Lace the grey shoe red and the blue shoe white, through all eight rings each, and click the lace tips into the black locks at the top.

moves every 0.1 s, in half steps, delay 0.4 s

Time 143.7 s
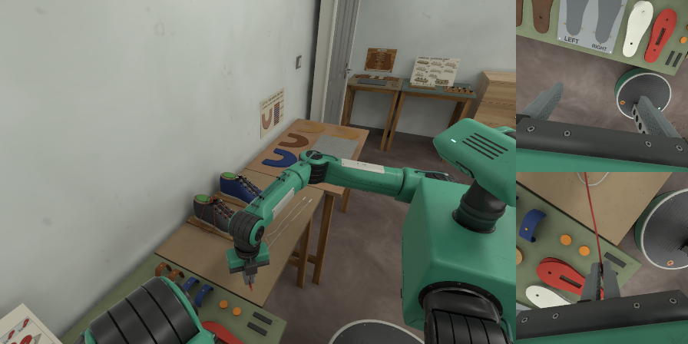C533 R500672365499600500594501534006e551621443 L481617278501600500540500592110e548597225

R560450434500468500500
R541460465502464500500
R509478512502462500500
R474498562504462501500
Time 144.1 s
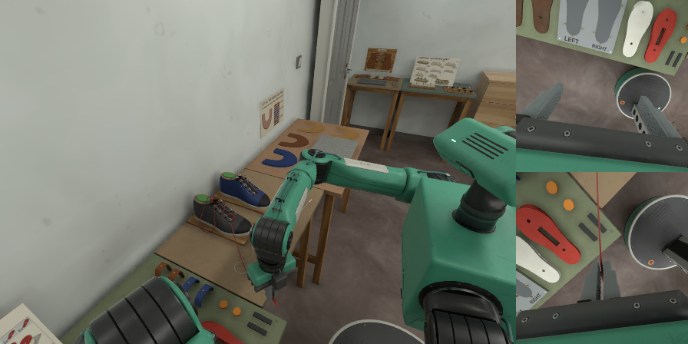C533 R515660346500600500584500554006e550613432 L481617278501600500540500592110e548597225

R450512595504464501500
R442516605506464500500e509510560
R444518605509464502500
R446516604507462502500
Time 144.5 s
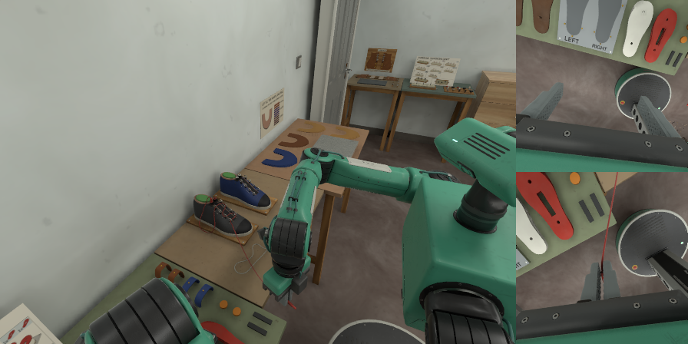C533 R517655347499600502566499575006e550612432 L481617278501600500540500592110e548596225

R446516604507462502500
R444516607507462502500
R446518606509462502500e513506542
R448518604509462502500e514504540
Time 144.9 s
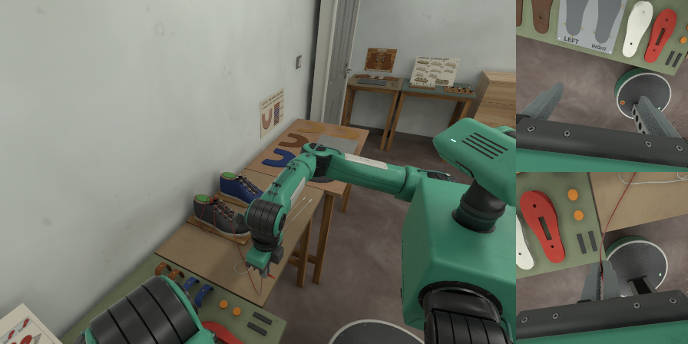C533 R505659369498600507542495590006e552615446 L481617278501600500540500592110e548597225

R448516604507462502500e514508538
R450518603507462502500e513514536
R450518603507462502500e515510533
R451518601509458504500
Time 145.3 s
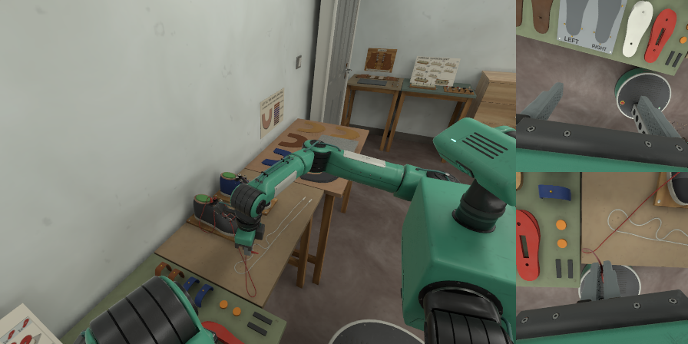C533 R492663392495599511515490598006e555616456 L481617278501600500540500592110e548597225

R452516597511454510500
R454516590514448515500
R460516580516442521500
R468516568517438525500e532508552
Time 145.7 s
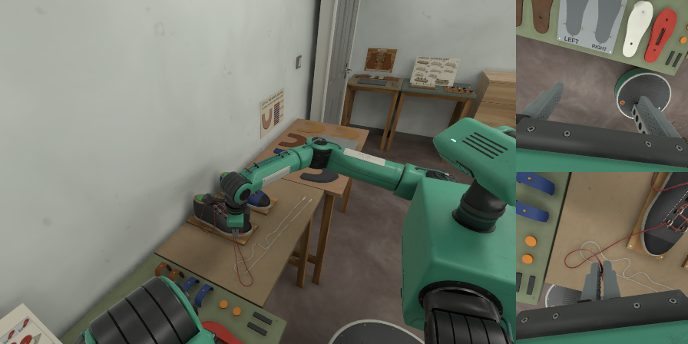C533 R481668414490599514486485598006e559619465 L481617278501600500540500592110e548597225

R476518560516436529500
R485520557512436532500
R498522558508440531500
R508522556503448528500
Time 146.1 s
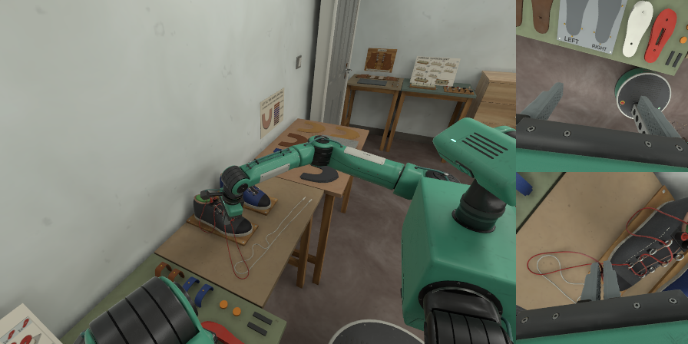C533 R472672432471594516450471582006e565621475 L481617278501600500540500592110e548597225

R512522547502456524500
R511518536500466518500e550526545
R508510525501478512500
R507504511500490506500
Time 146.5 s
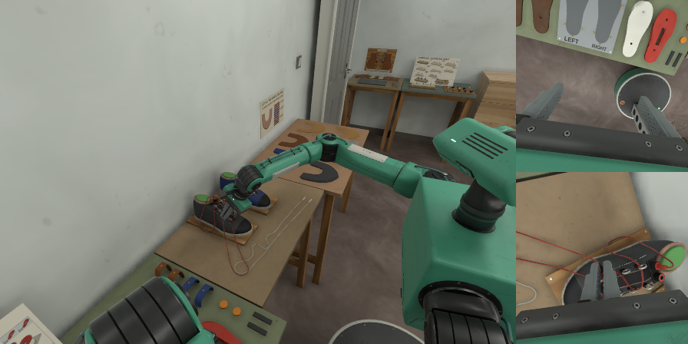C533 R470677444446584503429453552006e578628492 L481617278501600500540500592110e548597225

hold
R502498501
hold
hold
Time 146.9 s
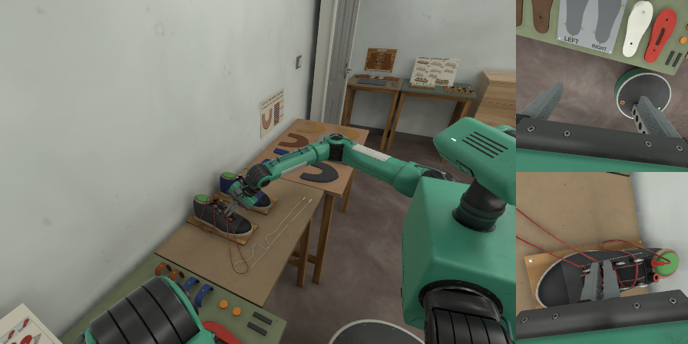C533 R471680449438578493426445538006e586632499 L481617278501600500540500592110e548597225

hold
R502500501
R501502504
R499504504
R497504505
R497504505
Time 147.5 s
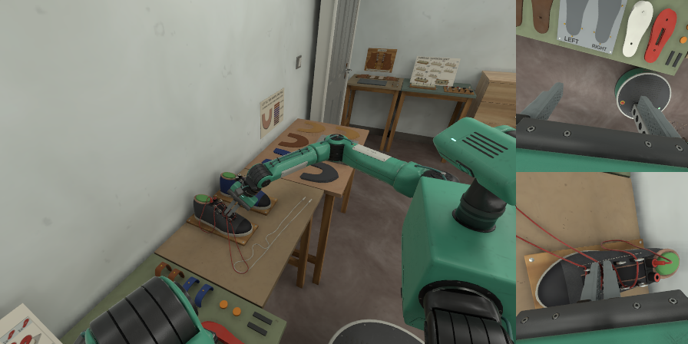C533 R471680449438578493426445539006e586632499 L481617278501600500540500592110e548597225

R500502506
R501502506
R504502509
R505502511
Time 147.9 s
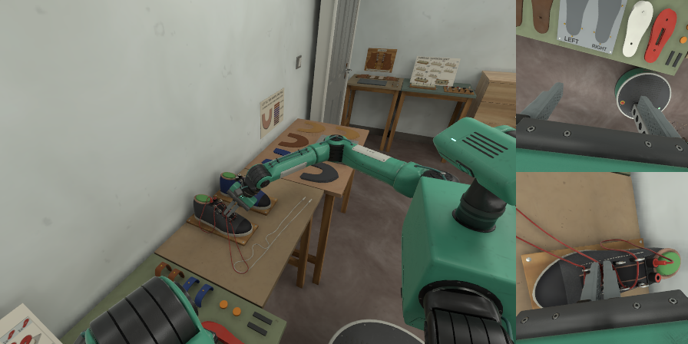C533 R470682450439579493426445539006e586633498 L481617278501600500540500592110e548597225

R505500511
R504502509
R504502507
R504502507
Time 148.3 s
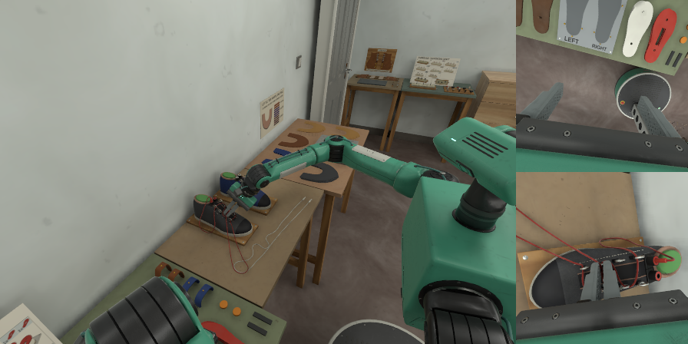C533 R471683452438578493426445539006e586633499 L481617278501600500540500592110e548597225

R504502509
R506500507
R506496507
R505496505
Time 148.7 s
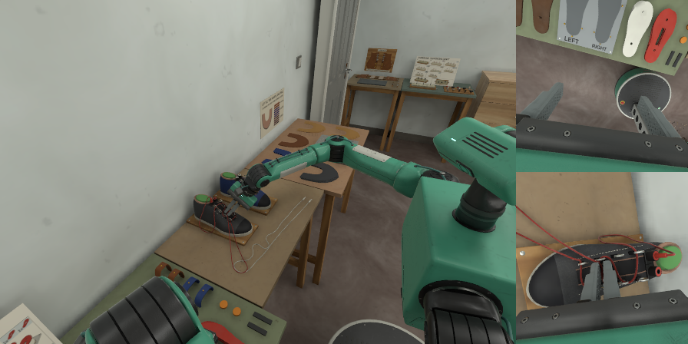C533 R471683454438578493426445539006e587634500 L481617278501600500540500592110e548597225

R505496505
R505498505
R506500507
R504502509505504497500
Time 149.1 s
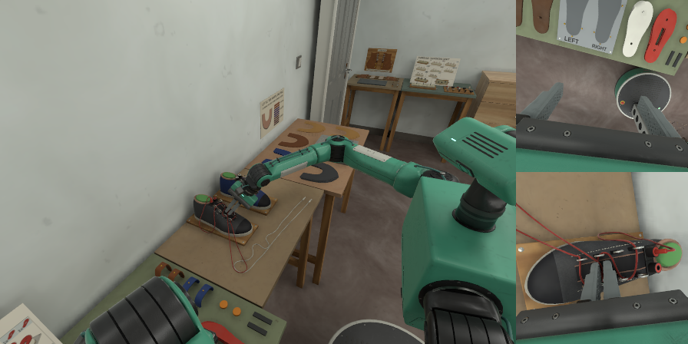C533 R471683455438578493426445539006e588634500 L481617278501600500540500592110e548597225

R503502505515510492500
R500502502522516488500
R501502504524518488500
R501502506524518488500
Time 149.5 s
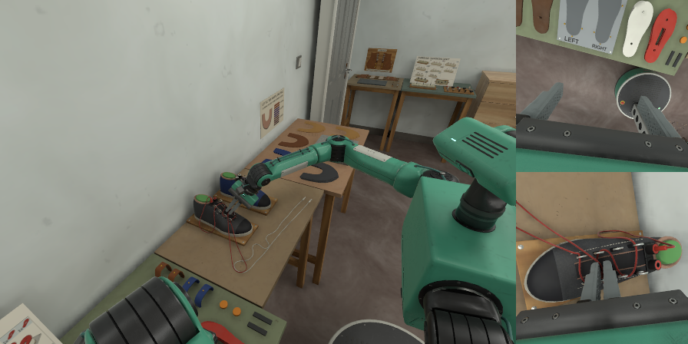C533 R472684456439579494425446539006e588634500 L481617278501600500540500592110e548597225

R502502508522518488500
R503500505516514492500
R503500503509506496500
hold
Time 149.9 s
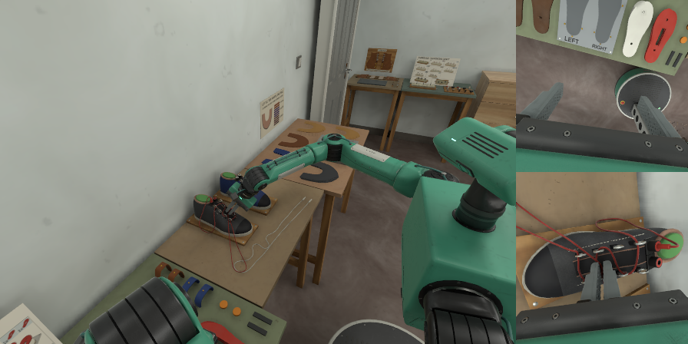C533 R472685457447583515426446539006e581629495 L481617278501600500540500592110e548597225

R502498501
hold
R502498501500500502510
R502498501500500502508
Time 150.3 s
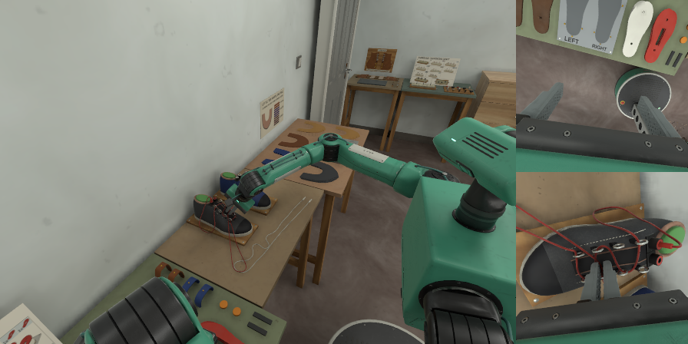C533 R472685458452584525426446539006e578628491 L481617278501600500540500592110e548597225

hold
hold
R506494499e497490497
R511484493e500484498
R516478498500498500500e505492505
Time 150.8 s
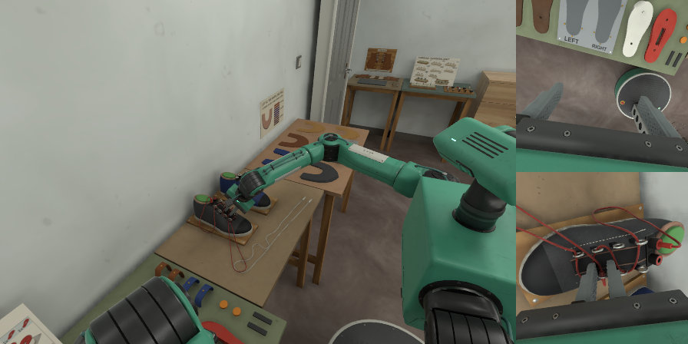C533 R472685458451583525426445539014e578628491 L481617278501600500540500592110e548597225

R519482512e514498513
R520490524e516496515
R517498527
R513500519
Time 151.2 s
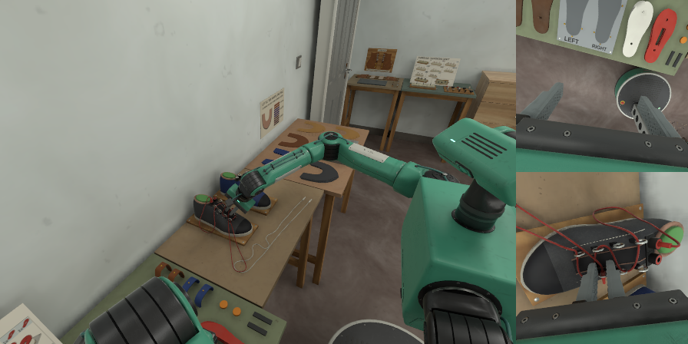C533 R473683457451583525426445538014e579625492 L481617278501600500540500592110e548597225

hold
hold
hold
hold
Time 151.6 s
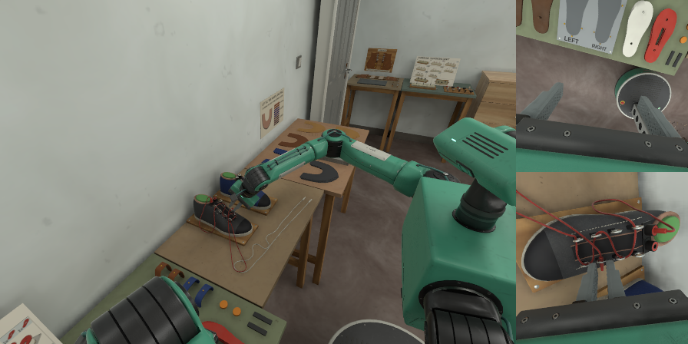C533 R476682461451584525426445538014e583625496 L481617278501600500540500592110e548597225

R501502504491498504500
R500508506484494508500
R499512511480494511500
R496514507482494511500
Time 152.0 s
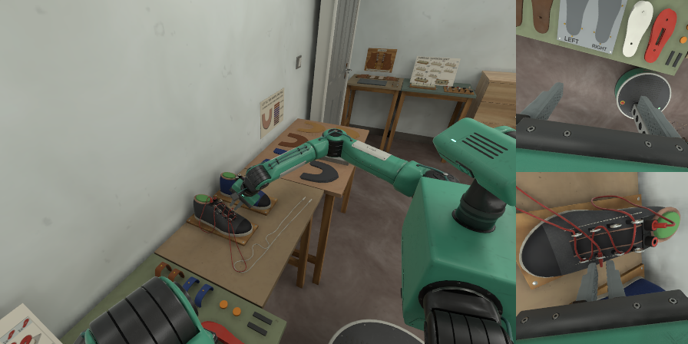C533 R477682462451584525426445538014e583625496 L481617278501600500540500592110e548597225

R493514504489496507500
R494514501
R496506501498498500500
hold
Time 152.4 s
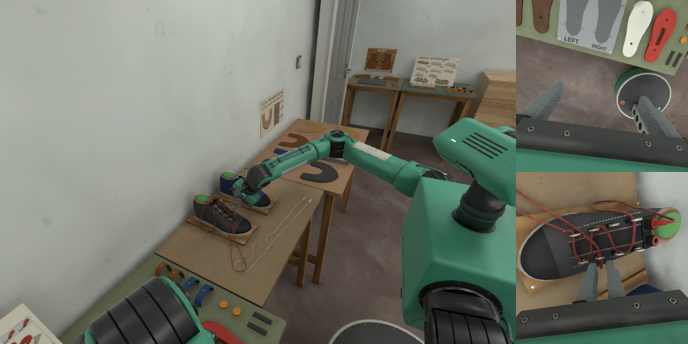C533 R476684463445583513427445542014e588630500 L481617278501600500540500592110e548597225

hold
R502500500500500500487
hold
hold
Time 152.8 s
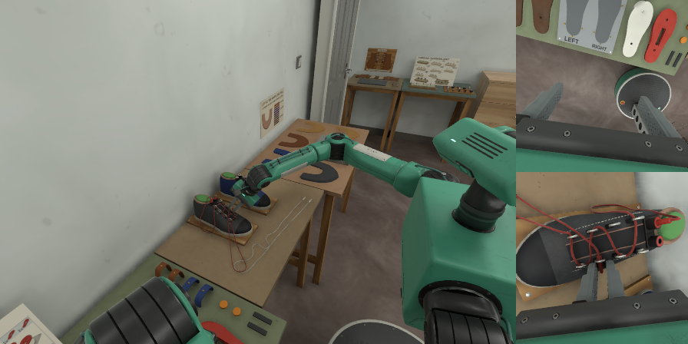C533 R474686463444582509427446542014e588631500 L481617278501600500540500592110e548597225

hold
R503498503
R510498514
R519498526500502498500
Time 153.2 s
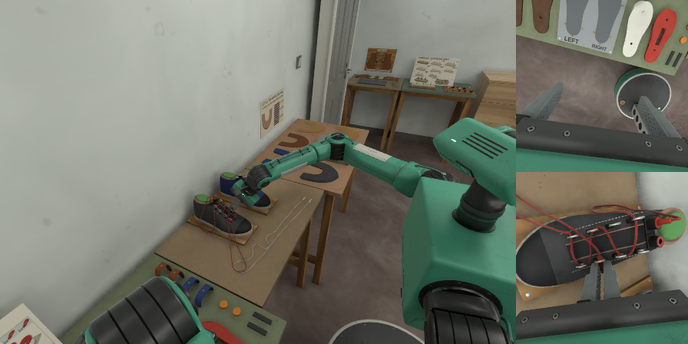C533 R474686463444582509427446542006e588631500 L481617278501600500540500592110e548597225

R535494532502510485500
R551490532503520470500
R570494526498528459500e492470494
R589506519493536454500e497474497
R603522507483540459500e515494509
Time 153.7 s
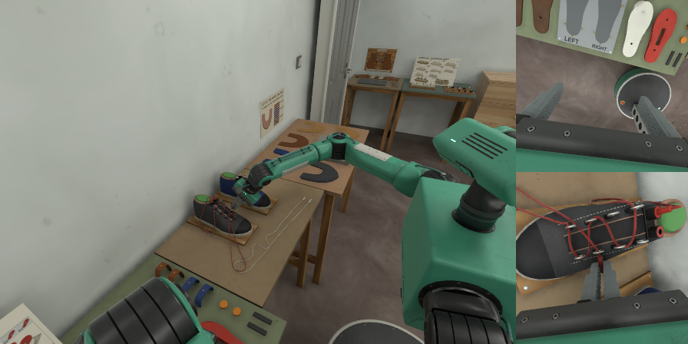C533 R478686468448585511426449544006e590631502 L481617278501600500540500592110e548597225

R609538499478540468500e528516520
R611546497475540473500e547524530
R609546498476540477500
R601542508481530482500
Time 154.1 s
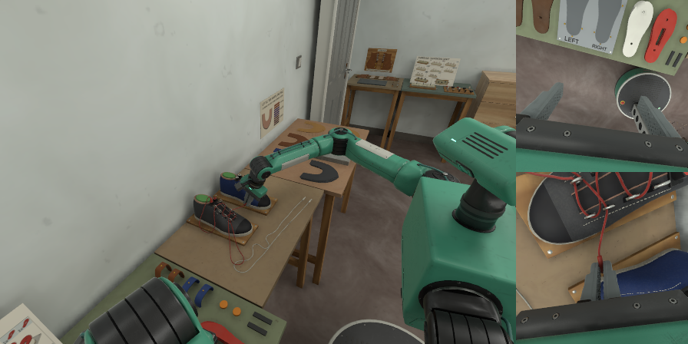C533 R496688471479596515428474565006e591626502 L481617278501600500540500592110e548597225

R592534520487518489500
R582530531
R564522533498504499500
R531518517
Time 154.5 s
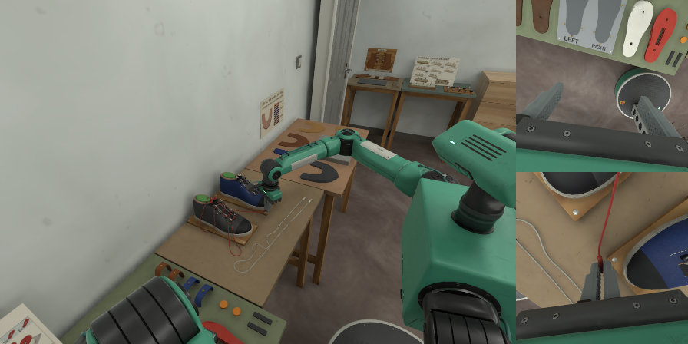C533 R518697472497600503446496584006e603631509 L481617278501600500540500592110e548597225

R498518499
R481516488e470502489
R481514488
R492508494
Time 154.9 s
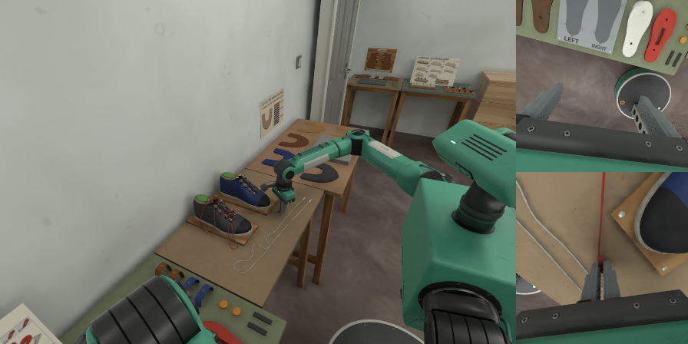C533 R531703477499600500450500586006e615634514 L481617278501600500540500592110e548597225

hold
hold
hold
hold
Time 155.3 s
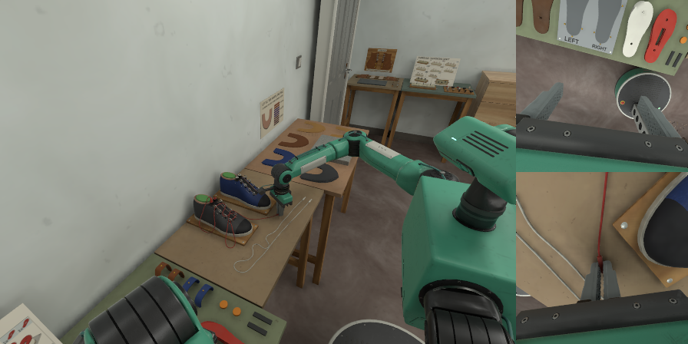C533 R527706475500600500450500586006e611635513 L481617278501600500540500592110e548597225

hold
R502500501500500500510
hold
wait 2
R500498500
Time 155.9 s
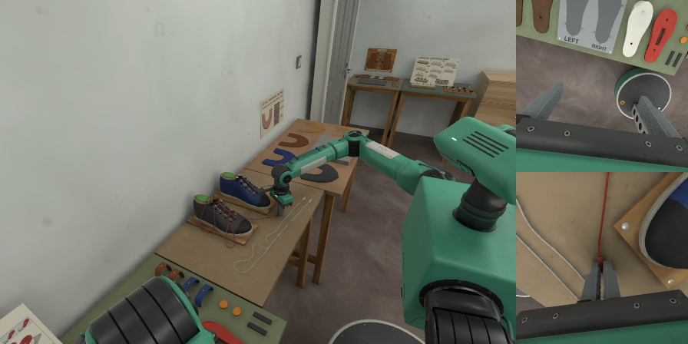C533 R527706475500600500450500586008e611635513 L481617278501600500540500592110e548597225

R495496497
R490494494
R483494490
R478496485
R482502486
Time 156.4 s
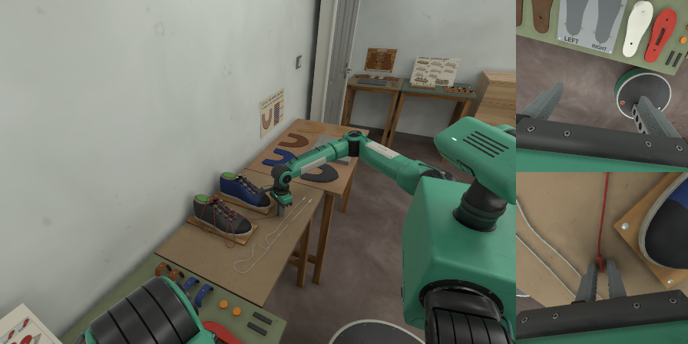C533 R527706475500600500450500586016e610635513 L481617278501600500540500592110e548597225

R488504493
R495502497
hold
hold
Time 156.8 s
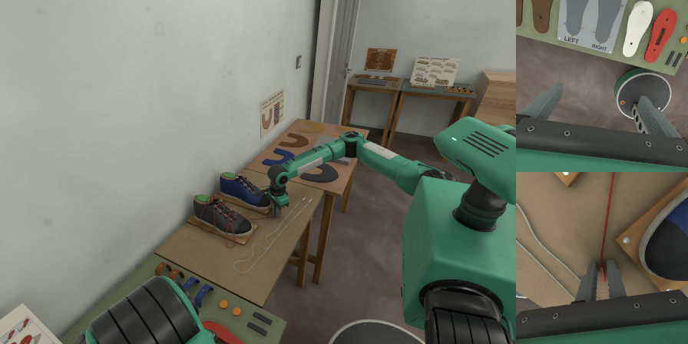C533 R522705472500600500450500586016e606635511 L481617278501600500540500592110e548597225

R502500501500500500484
hold
hold
hold
R506490500
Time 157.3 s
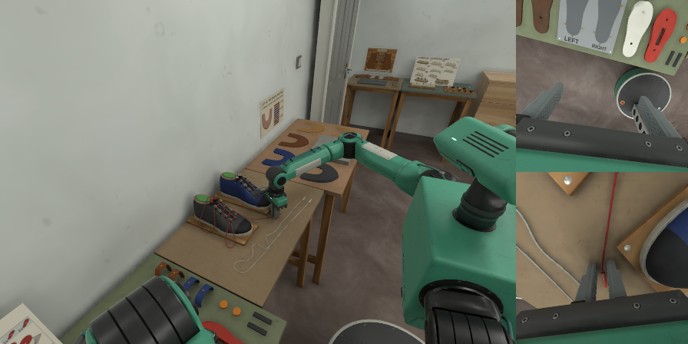C533 R522706472500600500450500586016e605635510 L481617278501600500540500592110e548597225

R511472503
R528456514500506500500
R556454525500518500500
R583460537498530500500e582480531
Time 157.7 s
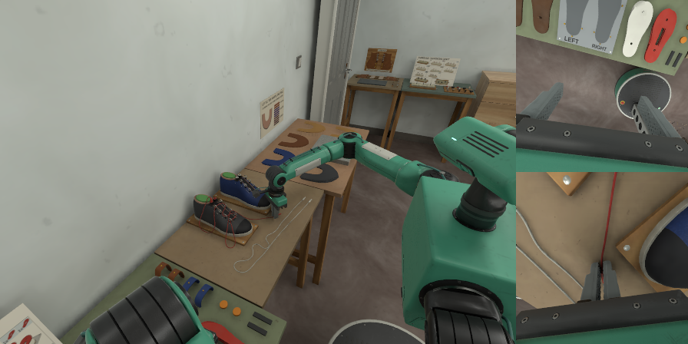C533 R522706472500600500450500586006e605635510 L481617278501600500540500592110e548597225

R602468545498538500500e600482529
R611474548500542498500
R614476550500544498500
R613474548500542498500
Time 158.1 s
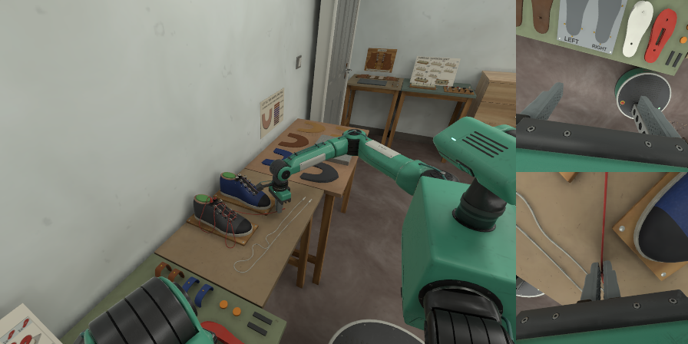C533 R530697476499600500458500591006e617631515 L481617278501600500540500592110e548597225

R613474548500542498500
R608474545500542498500
R598474544498542500500
R554474528498542500500
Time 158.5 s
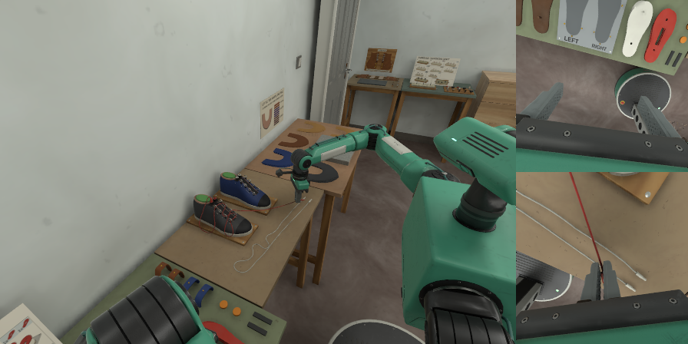C533 R553691486499600500488500599006e644630520 L481617278501600500540500592110e548597225

R487472505497542503500
R431470486497540505500
R401472475497538505500e403482510
R392472471498538507500e394478506
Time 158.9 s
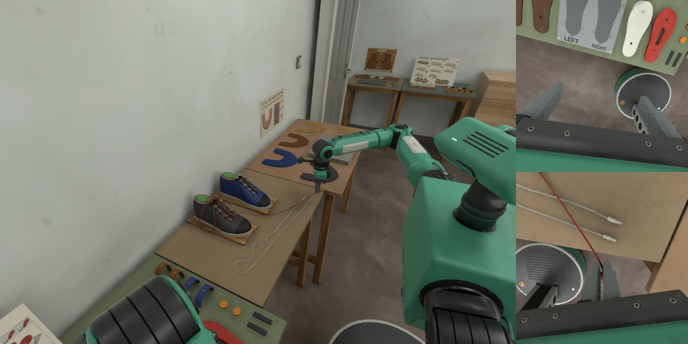C533 R575686495499600499520501598006e666630518 L481617278501600500540500592110e548597225

R391472469496536507500
R395472469496536509500
R393472469496538509500
R393474469496536507500
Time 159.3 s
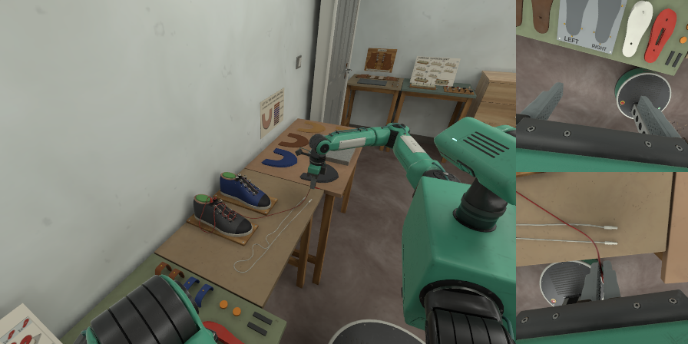C533 R559680492496600498548504588006e648627520 L481617278501600500540500592110e548597225

R395474469496536507500e402484477
R395472469496536509500e406478472
R397472468498538509500
R399476468498538509500
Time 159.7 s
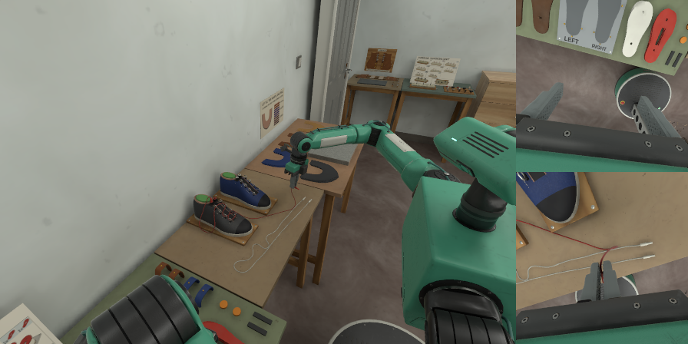C533 R536675486490599498570509571006e626624517 L481617278501600500540500592110e548597225

R398478470499540513500
R401482475500546516500
R408490480503552522500
R419500483509556527500e446490464
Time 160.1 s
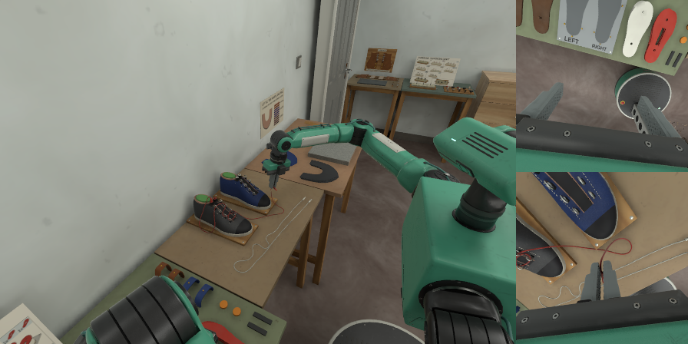C533 R513669479484599499586514548006e606620510 L481617278501600500540500592110e548597225

R431510488512558530500
R441516486516560531500
R450524480520560530500
R456526472521554528500
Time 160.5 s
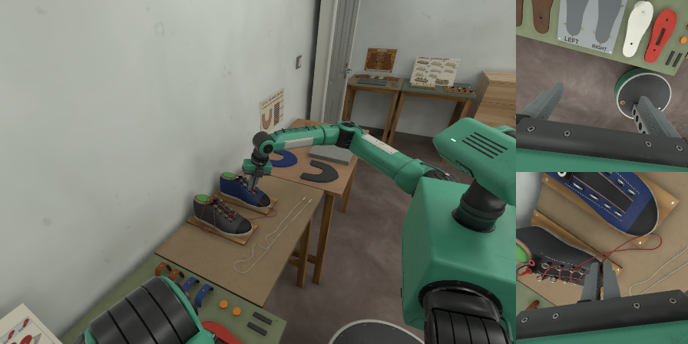C533 R491667473473596508595526516006e592619502 L481617278501600500540500592110e548597225

R465526468520548522500
R473522468518540516500e436508436
R481518474516532513500e449506443
R487512483510522508500
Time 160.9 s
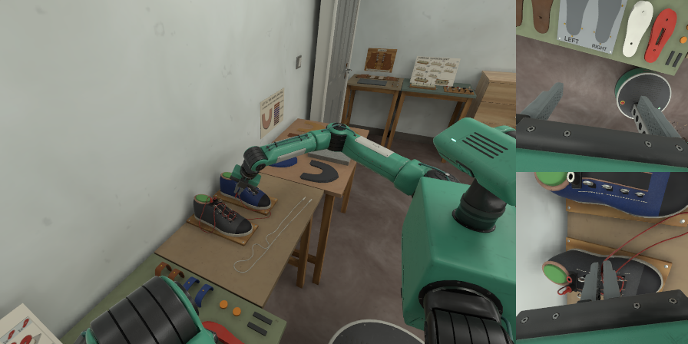C533 R478671469462586534586547479006e579619492 L481617278501600500540500592110e548597225

hold
hold
hold
hold
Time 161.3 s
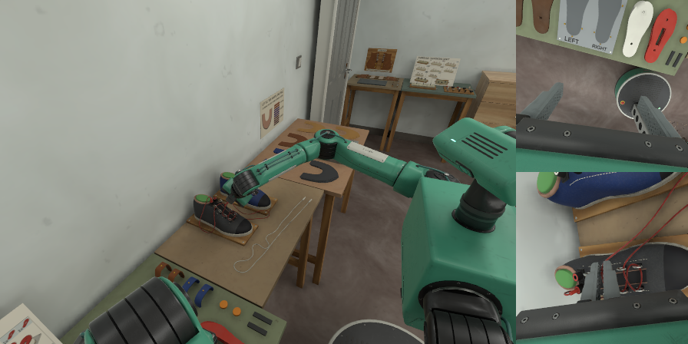C533 R472676462465576555572560464006e569621481 L481617278501600500540500592110e548597225

hold
hold
hold
R502500500
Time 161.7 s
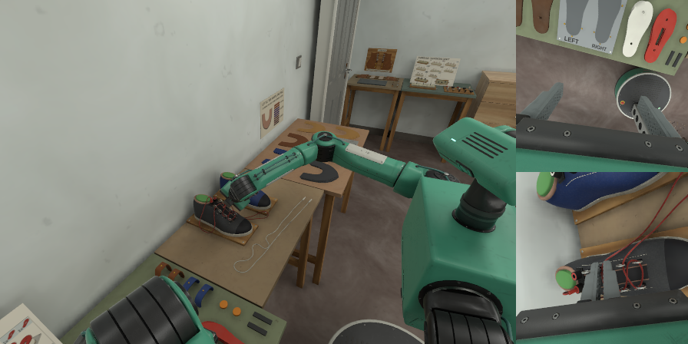C533 R472676462466575556571560463006e568621480 L481617278501600500540500592110e548597225

R500502500
R498504499
R496504499
R496504499
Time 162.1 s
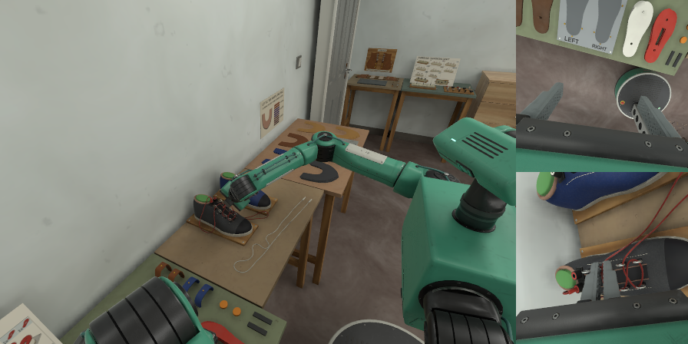C533 R472676462466575556571560463006e568621480 L481617278501600500540500592110e548597225

R498504499
R497502497
R497502495
R496502493
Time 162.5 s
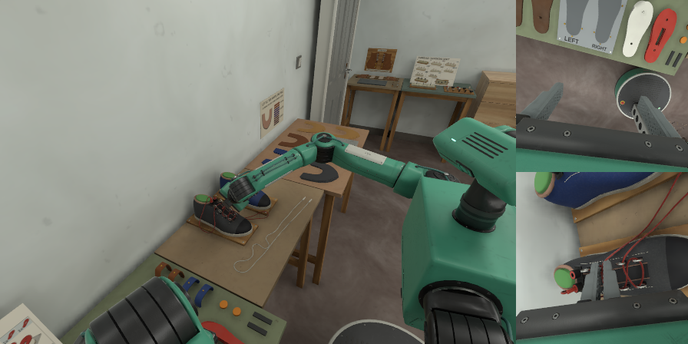C533 R470677462466575556571560463006e567622479 L481617278501600500540500592110e548597225

R497502495
R497500495
R497502495
R497502495
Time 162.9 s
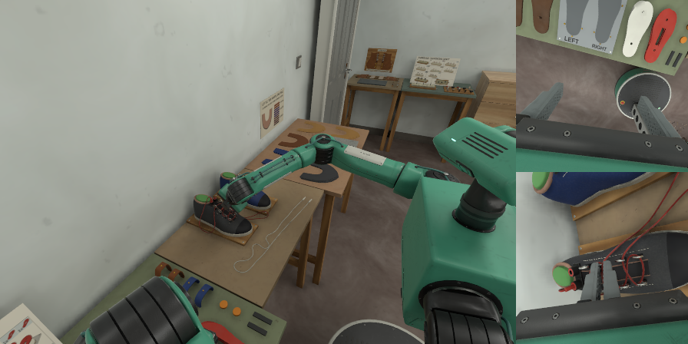C533 R469678460466575556571560463006e566623478 L481617278501600500540500592110e548597225

R497502495
R499498496
R501496496
hold
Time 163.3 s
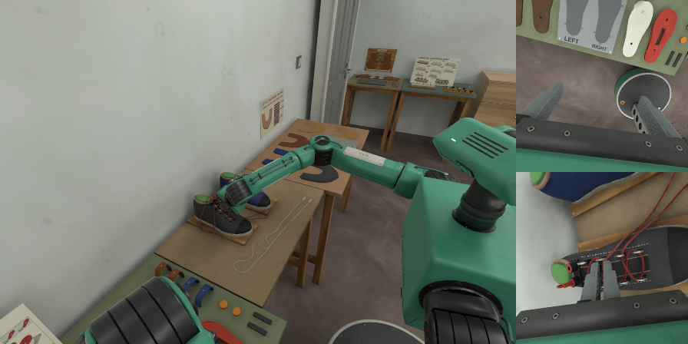C533 R468679459466575556571560463006e565623476 L481617278501600500540500592110e548597225

R501496498
R501498496
R499500494
R497500495495494503500
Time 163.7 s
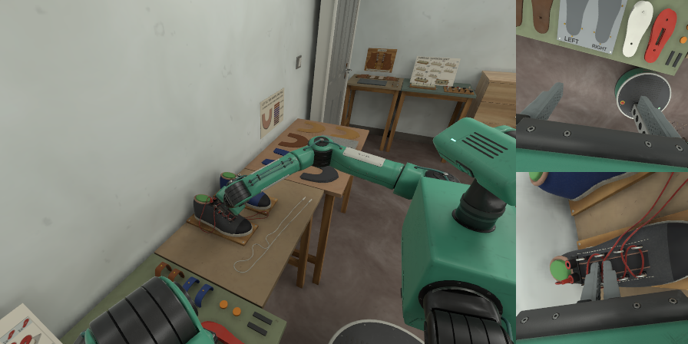C533 R467679458466575556571560463006e564624475 L481617278501600500540500592110e548597225

R497502497487486507500
R498502500480482511500e526504537
R498502500476480512500
R498500499476480512500
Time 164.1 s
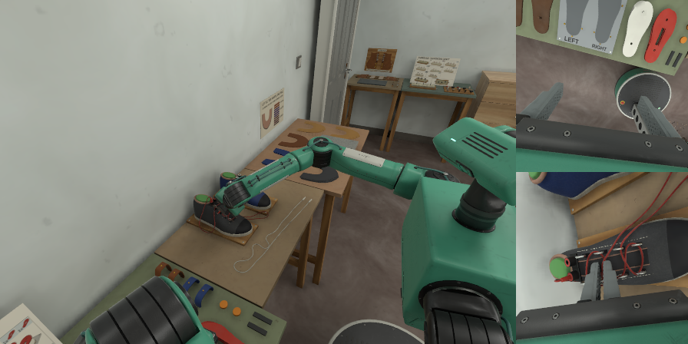C533 R466679457464576555571560464006e564624475 L481617278501600500540500592110e548597225

R498502499478482512500
R498502499484488510500
R500500500493494504500
R502498500
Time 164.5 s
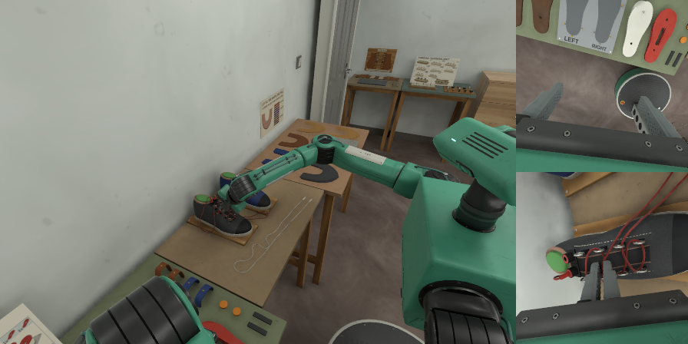C533 R465680456452579537571560464006e571626484 L481617278501600500540500592110e548597225

hold
hold
R502498500499500502510
R502498500499500502508
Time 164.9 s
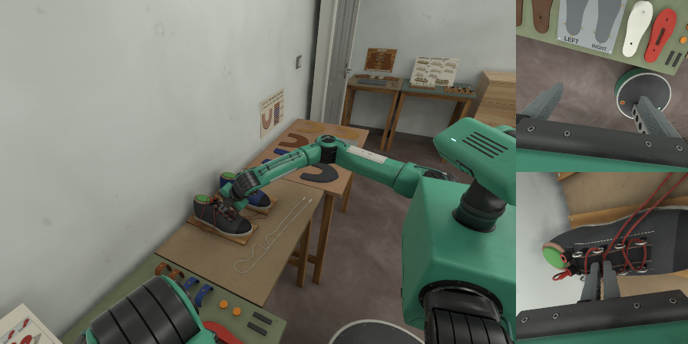C533 R465681456447580528571560464006e574628488 L481617278501600500540500592110e548597225

R504502501500500500500
hold
R506494500
R512484499
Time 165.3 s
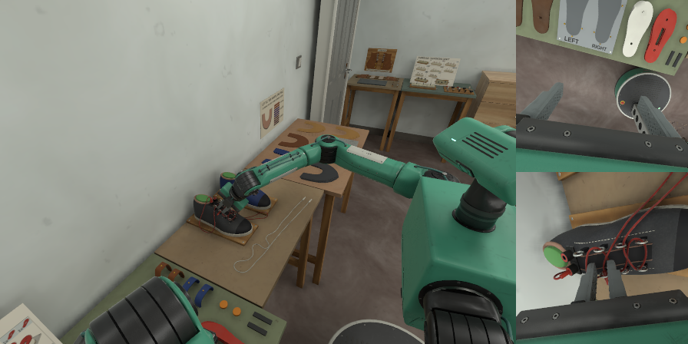C533 R465680456446580528571561464014e574628488 L481617278501600500540500592110e548597225

R512480491498502500500
R503484481
R495490472
R491494473
